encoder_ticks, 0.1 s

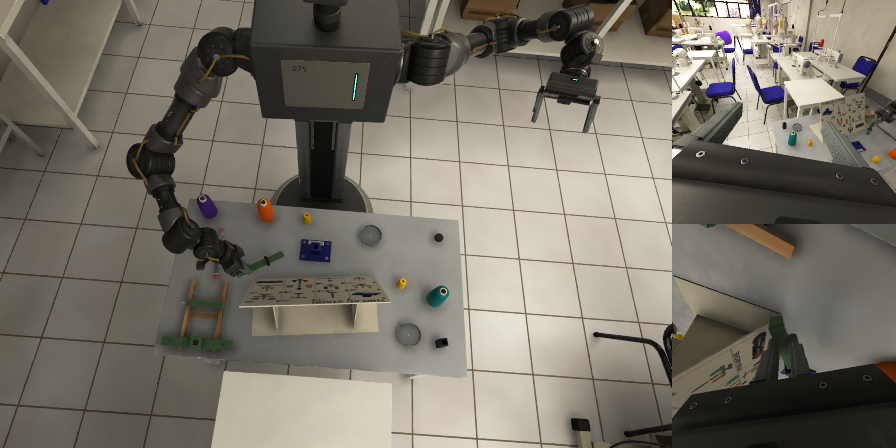R joints 33 41 -52 85 -62 -15 -15, 472 -239 71, 9 46 -88, -82 -46 -32, 15. L joints 119 138 -69 118 -66 42 -117, 223 594 578, 92 -33 -24, -37 -91 -19, 110. Torso joints 843. Base. Camera 871 -4 1388, -40 4 -92, -1 100 5
2423,2514,1462,3018,1337,1881,1881,15,3402,3623,1267,3386,1294,2522,722,110,843,0,0,2048

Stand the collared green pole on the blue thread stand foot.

2391,2551,1459,3135,1412,1858,1743,0,3402,3624,1268,3387,1293,2522,723,110,843,0,0,2048
